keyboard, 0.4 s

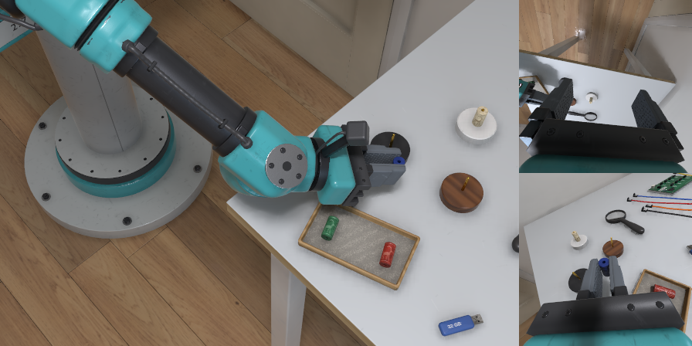R 162 773 476, 95 29 14, 15 1 -99, 15. L 165 601 792, 0 100 0, 71 0 71, 94. Camera 860, -1 86 52, 100 2 0

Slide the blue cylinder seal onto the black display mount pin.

R> d3 w26 x15
